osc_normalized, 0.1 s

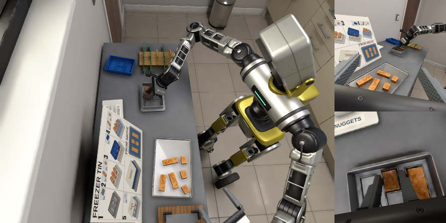R 462 -349 42, 50 -17 -85, -32 -95 0, 31. L 452 261 220, 16 -99 -7, -99 -15 -8, 110. Base. Camera 701 256 1028, -26 -42 -87, -91 40 8

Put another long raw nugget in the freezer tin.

[-0.001, 0.000, 0.073, 0.000, 0.000, 0.000, 0.44, 0.000, 0.000, 0.000, 0.000, 0.000, 0.000, -1.00, 0.000, 0.000, 0.000]
